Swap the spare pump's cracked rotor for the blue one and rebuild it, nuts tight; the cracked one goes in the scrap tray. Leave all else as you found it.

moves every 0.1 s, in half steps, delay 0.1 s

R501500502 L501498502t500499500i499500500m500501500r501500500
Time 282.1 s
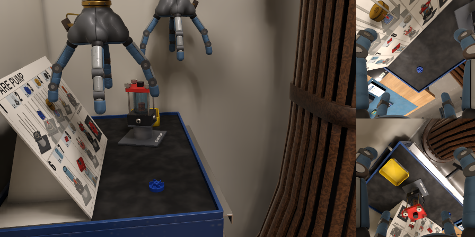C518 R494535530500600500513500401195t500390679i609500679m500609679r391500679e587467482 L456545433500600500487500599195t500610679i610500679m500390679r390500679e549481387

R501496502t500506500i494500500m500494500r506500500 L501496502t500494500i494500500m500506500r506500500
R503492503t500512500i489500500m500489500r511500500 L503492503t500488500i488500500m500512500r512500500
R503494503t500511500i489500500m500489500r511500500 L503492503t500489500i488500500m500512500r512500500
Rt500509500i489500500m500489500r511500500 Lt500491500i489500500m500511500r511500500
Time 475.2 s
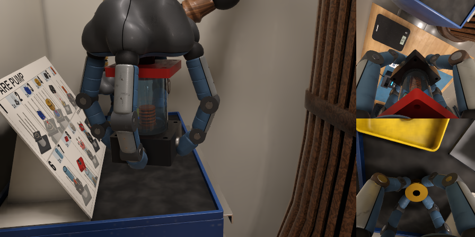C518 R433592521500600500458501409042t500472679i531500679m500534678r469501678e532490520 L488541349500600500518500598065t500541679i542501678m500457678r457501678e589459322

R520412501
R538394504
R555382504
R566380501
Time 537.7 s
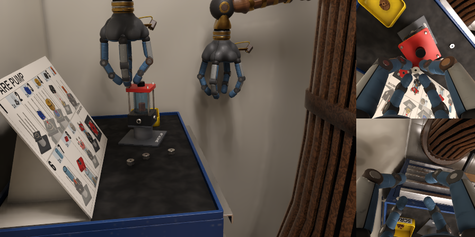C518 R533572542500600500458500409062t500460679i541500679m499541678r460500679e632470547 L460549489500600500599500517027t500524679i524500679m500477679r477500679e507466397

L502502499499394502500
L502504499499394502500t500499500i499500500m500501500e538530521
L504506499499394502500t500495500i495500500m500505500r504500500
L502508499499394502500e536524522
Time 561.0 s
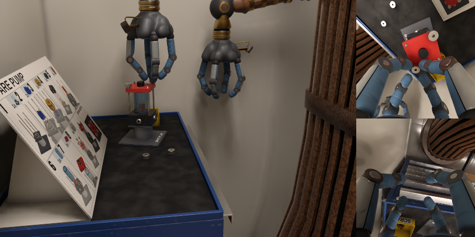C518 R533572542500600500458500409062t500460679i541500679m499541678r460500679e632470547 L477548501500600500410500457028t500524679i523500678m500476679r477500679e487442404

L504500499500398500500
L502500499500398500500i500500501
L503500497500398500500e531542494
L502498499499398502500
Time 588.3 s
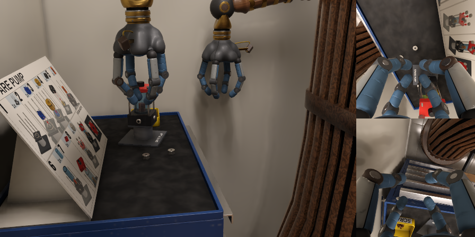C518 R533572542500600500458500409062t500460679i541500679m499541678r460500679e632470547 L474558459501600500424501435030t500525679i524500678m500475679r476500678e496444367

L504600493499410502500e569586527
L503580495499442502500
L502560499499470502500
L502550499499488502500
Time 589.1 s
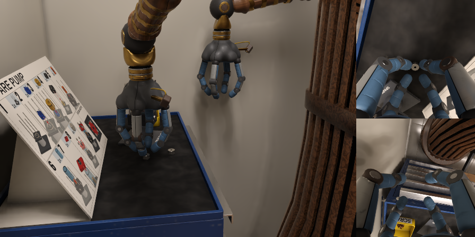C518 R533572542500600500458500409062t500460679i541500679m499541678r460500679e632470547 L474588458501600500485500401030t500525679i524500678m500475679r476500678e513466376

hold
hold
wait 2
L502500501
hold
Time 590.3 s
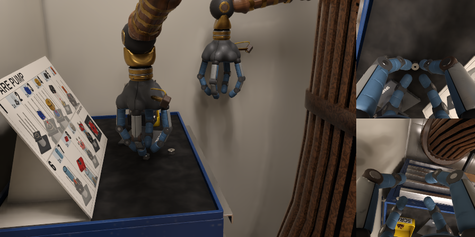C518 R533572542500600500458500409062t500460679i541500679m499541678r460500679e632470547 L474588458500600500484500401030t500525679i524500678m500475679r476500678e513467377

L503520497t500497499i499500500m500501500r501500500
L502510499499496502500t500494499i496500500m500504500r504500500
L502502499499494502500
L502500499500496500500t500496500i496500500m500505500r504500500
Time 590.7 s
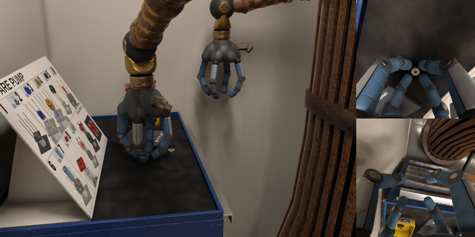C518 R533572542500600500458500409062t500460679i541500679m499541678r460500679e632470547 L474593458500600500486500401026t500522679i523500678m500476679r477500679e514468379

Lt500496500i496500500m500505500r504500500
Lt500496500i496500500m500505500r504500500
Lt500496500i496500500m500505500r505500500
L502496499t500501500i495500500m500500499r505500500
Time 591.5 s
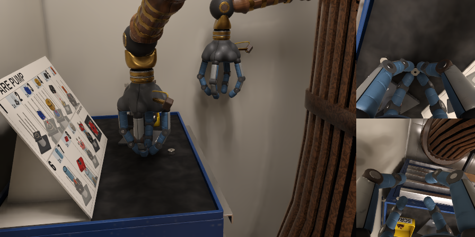C518 R533572542500600500458500409062t500460679i541500679m499541678r460500679e632470547 L474588458500600500488500401015t500517679i518500679m500482679r483500679e514467376

L503412503500406500500e543524478
L503422503500394500500e553536494
L503426505500390500500r513501493e560542508
L503428505500388500500t500491495e561544519
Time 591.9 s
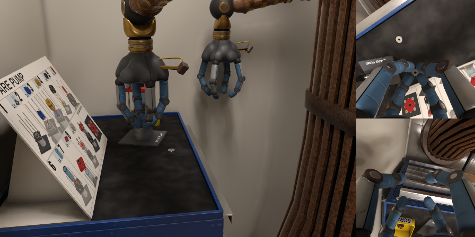C518 R533572542500600500458500409062t500460679i541500679m499541678r460500679e632470547 L474567459500600500559501419013t500516678i517500678m500483679r484500678e526473371

L503428505500386500500e560544531
L501430504498388499500
L501436511498388499500
L504444518500388500500e549538565
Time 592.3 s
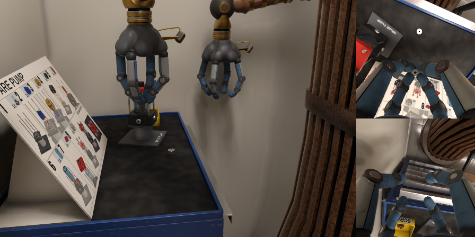C518 R533572542500600500458500409062t500460679i541500679m499541678r460500679e632470547 L474551460500600500600500491013t500516678i517500678m500483679r484500678e539483379

L505456528500392500500e536528568
L503466534498396499500e523520568
L504478538498406499500e511512559
L504490540499418502500e502506546
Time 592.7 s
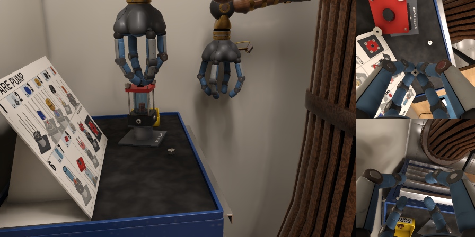C518 R533572542500600500458500409062t500460679i541500679m499541678r460500679e632470547 L474543466500600501581499559013t500516678i517500678m500483679r484500678e544487390

L503494542499424502500e496502538
L505496543500426500500e490500537
L505498545499428502500e489498534
L504498547499426502500e489496532
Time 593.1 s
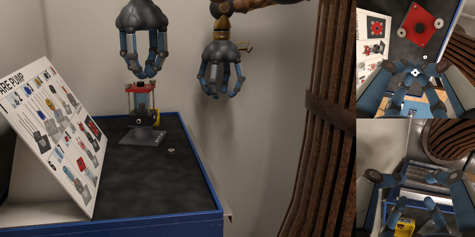C518 R533572542500600500458500409062t500460679i541500679m499541678r460500679e632470547 L475541475501600500533500594013t500516678i517500678m500483679r484500678e543488399

L503502542501432502500e490496530
L503510536502440501500e493498525
L503510526502458501500e495500517
L503504511501478502500
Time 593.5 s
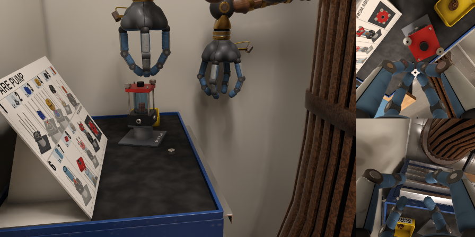C518 R533572542500600500458500409062t500460679i541500679m499541678r460500679e632470547 L475542485501600500482501598013t500516678i517500678m500483679r484500678e540487406

L504500501
hold
hold
hold
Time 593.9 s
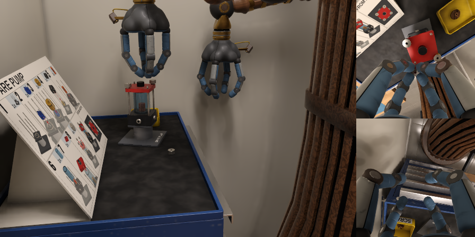C518 R533572542500600500458500409062t500460679i541500679m499541678r460500679e632470547 L475543487500600500473500596013t500516678i517500678m500483679r484500678e541487407

L502502499
L500516500
L500530500
L501532498
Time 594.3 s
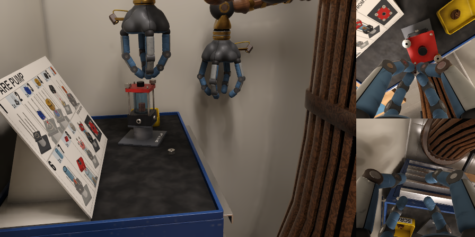C518 R533572542500600500458500409062t500460679i541500679m499541678r460500679e632470547 L475545487500600500473500596013t500516678i517500678m500483679r484500678e541487407

L503526497500506500500
L503516497500544500500
L501506496500580500500e480490482
L501502496500562500500
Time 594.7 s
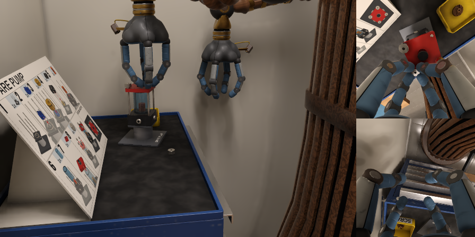C518 R533572542500600500458500409062t500460679i541500679m499541678r460500679e632470547 L474550487500600500487500599013t500515678i516500678m500483679r484500678e541487407

L501502496500524500500
hold
hold
L501502498502546501500
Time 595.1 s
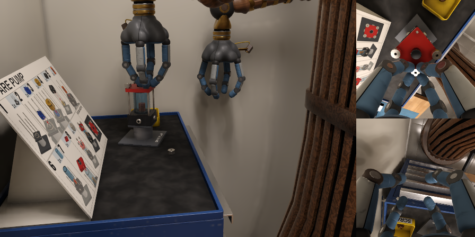C518 R533572542500600500458500409062t500460679i541500679m499541678r460500679e632470547 L474551487500600500514500599013t500516678i516500678m500483678r483501678e538486405

L501502498502590501500e471488478
L501502498500606500500
L501502498500608500500e456478472
L501502498500610500500
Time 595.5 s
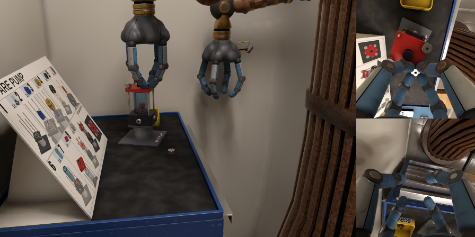C518 R533572542500600500458500409062t500460679i541500679m499541678r460500679e632470547 L474551487500600500563500578013t500516678i516500678m499483678r483501678e534484401

L501502498500612500500e446468469
L501502498500612500500
L501502498500612500500i488499493m501513493e439460471
L501502498501614498500
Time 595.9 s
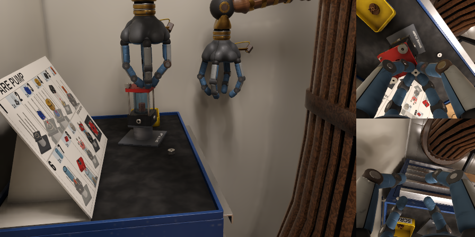C518 R533572542500600500458500409062t500460679i541500679m499541678r460500679e632470547 L474551487499600500600501505013t500516678i516500678m499484678r483501678e523477395

L501502498501614498500
L501502498500612500500e439448481
L501502498500612500500
L501502498501612498500
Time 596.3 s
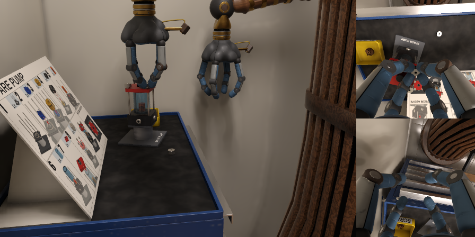C518 R533572542500600500458500409062t500460679i541500679m499541678r460500679e632470547 L474551487499600500570500428013t500516678i516500678m500484678r484501678e510467390

L501502498501610498500e445444496
L502502499500610500500
L502502499500610500500t500490495i487500493m501513493r513499493
L502502499500608500500
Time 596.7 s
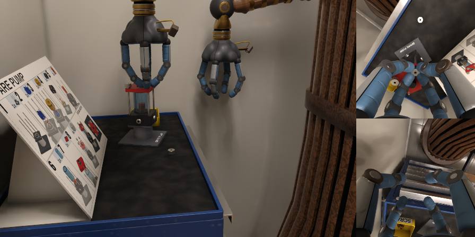C518 R533572542500600500458500409062t500460679i541500679m499541678r460500679e632470547 L474551487499600500493500400013t500516678i517500678m500483678r484501678e498456389

L502502499500608500500e456446511
L502502499501608498500
L502502499501606498500
L502502499500604500500e468450518
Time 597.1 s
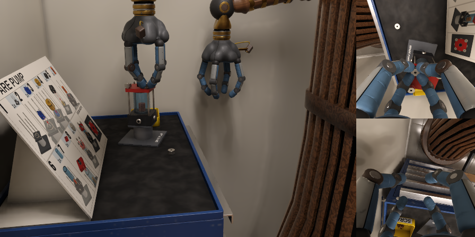C518 R533572542500600500458500409062t500460679i541500679m499541678r460500679e632470547 L474551487500600500423500436013t500516678i517500678m501483678r484500678e489444390

L502502499500604500500
L502502499500604500500
L502502499500604500500t500493497i490500495m500511495r510501495e473456522
L503502497500604500500t500498499i496500498m500504498r503500498
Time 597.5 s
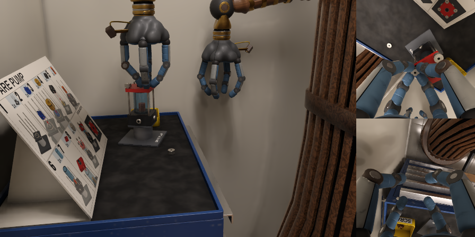C518 R533572542500600500458500409062t500460679i541500679m499541678r460500679e632470547 L474551487500600500400500510013t500515678i517500678m501483679r484500678e483434394

L503502497500600500500t500501500i500501500m500501500r500501500
L503498497500542500500i501500500m500499500r499500500
L503492497500462500500t500502500i502500500m501499500r499500500e504506493
L503488497500414500500t500502499i502500499m501498499r498500499e513524483
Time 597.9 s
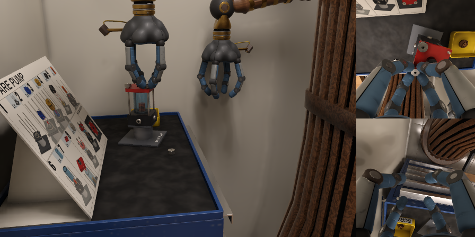C518 R533572542500600500458500409062t500460679i541500679m499541678r460500679e632470547 L474551487500600500423500564016t500517679i518500678m500481679r482500679e479427397

L503488497500400500500t500506499i505500499m500496499r496500499e518534478
L504492499500398500500t500505500i504500500m499495499r495500499e522540479
L504494499500398500500t500504501m499496500r496500501e526544482
L502498499500398500500i502500501
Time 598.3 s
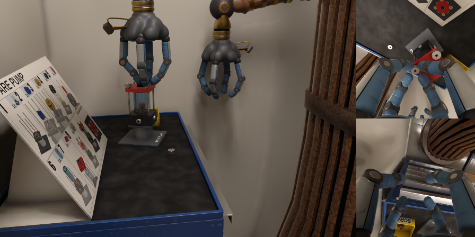C518 R533572542500600500458500409062t500460679i541500679m499541678r460500679e632470547 L474549487500600500400500498024t500522678i522500677m501478678r479500678e483434393

L502500499500398500500r499500501
L502500499499398502500i501500501e530544489
L502500499499398502500
L502500499500396500500
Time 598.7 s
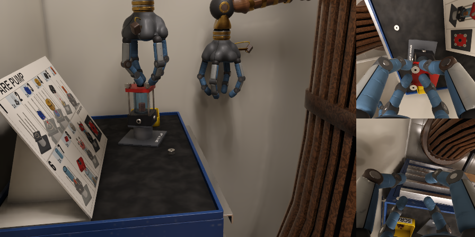C518 R533572542500600500458500409062t500460679i541500679m499541678r460500679e632470547 L474548487500600500430500428027t500523679i523500678m500476678r476500679e489444389

L502500499500394500500e541550494
L502498499499394502500
L504498499499394502500
L502500499500392500500e547552504
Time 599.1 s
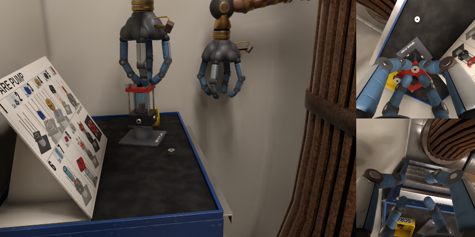C518 R533572542500600500458500409062t500460679i541500679m499541678r460500679e632470547 L474548487500600500503500400027t500523679i524500679m500476678r476500679e498455388

L502500499500390500500
L502500499499388502500
L502500499499388502500e556550515
L503498497499388502500
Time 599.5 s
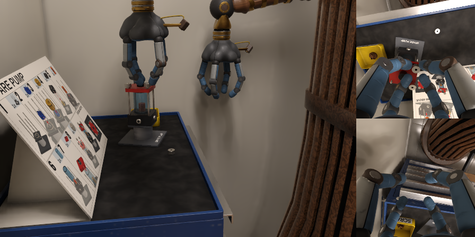C518 R533572542500600500458500409062t500460679i541500679m499541678r460500679e632470547 L474548487501600500583500445027t500523679i524500679m500476678r476500679e513470391

L503498497499390502500e556542523
L504500499499390502500
L502500499499388502500e554536531
L504502499500388500500
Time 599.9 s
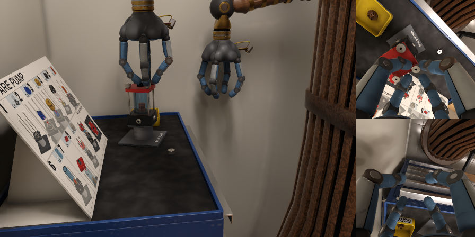C518 R533572542500600500458500409062t500460679i541500679m499541678r460500679e632470547 L474548487500600500597500526027t500523679i524500679m500476678r476500679e526479396

L502502499499390502500e547528531
L502506499499390502500t500495500i495500500m500504500r505500500
L502508499499392502500e538520529
L504508499499410502500t500495500i495500500m500504500r505500500e528514520
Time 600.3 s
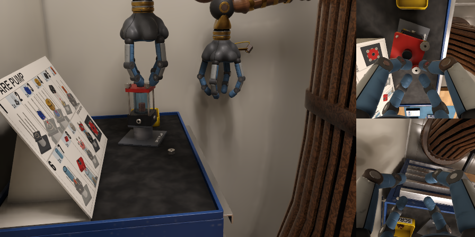C518 R533572542500600500458500409062t500460679i541500679m499541678r460500679e632470547 L474549487501600500553500585026t500522679i523500679m500476678r477500679e534484402

L502504499499452502500t500495500i494500500m500504500r505500500
L502500499t500501500i494500500m500504501r501500500
Lt500501500i499500500m500505501r499500500
Lt500497499i496500498m500502499r504500498
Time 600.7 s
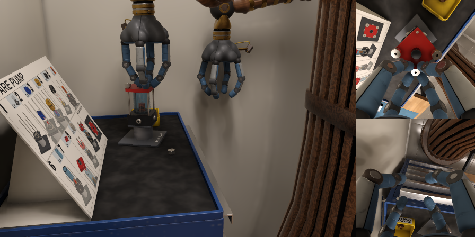C518 R533572542500600500458500409062t500460679i541500679m499541678r460500679e632470547 L474550487500600500514500599017t500518680i518500680m500481679r481500680e538486404

L502500499500518500500t500492497i491500494m500507495r510500495
L502498499500558500500t500488495i485500492m500512492r516500492
L502498499500594500500t500489494i484500491m500515491r517500491e469486477
L503498497500606500500m500514492
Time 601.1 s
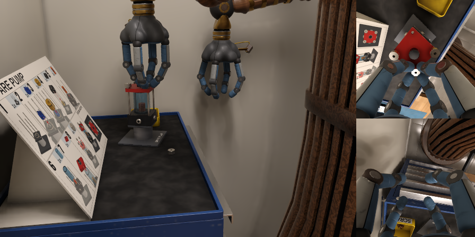C518 R533572542500600500458500409062t500460679i541500679m499541678r460500679e632470547 L474550487500600500533500594015t500517679i516500679m500482679r482500679e536485403

L501496496502608501500e454474469
L501496498502610501500r515500492
L501498498500610500500e444464470
L501496498500612500500
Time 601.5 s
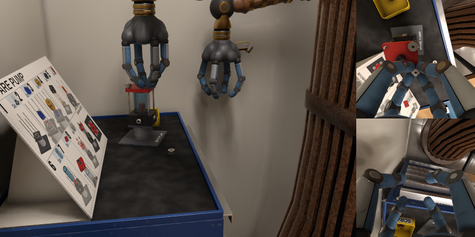C518 R533572542500600500458500409062t500460679i541500679m499541678r460500679e632470547 L474551487499600500592501540014t500516679i516500679m500483678r483500679e528480397

L501496498501612498500e437456473
L501496498501612498500
L501496498500612500500e437448481
L501496498500612500500
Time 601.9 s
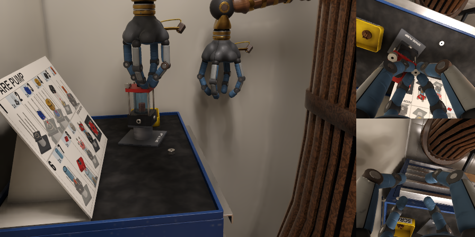C518 R533572542500600500458500409062t500460679i541500679m499541678r460500679e632470547 L475551487500600500591500458014t500516679i516500679m501483678r483499679e515471391

L501496498501612498500t500490494i485498492m499512493
L501498498501612498500e442444493
L500496500500610500500
L500496500500608500500
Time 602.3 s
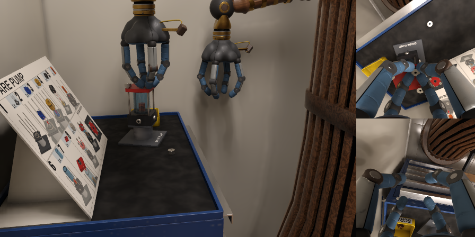C518 R533572542500600500458500409062t500460679i541500679m499541678r460500679e632470547 L475551487500600500528500404014t500516678i516500679m501482678r483499678e502460389

L500496500501608498500e453444504
L502496501501606498500
L502496501502604501500e458444509
L502496501502604501500i484498491
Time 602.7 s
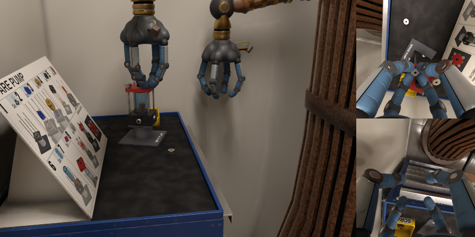C518 R533572542500600500458500409062t500460679i541500679m499541678r460500679e632470547 L474551487500600499449499414014t500516678i516500679m501482678r483499678e492448390

L502496501500604500500
L502498501500602500500
L502496501500602500500e470452519
L502496499501602498500
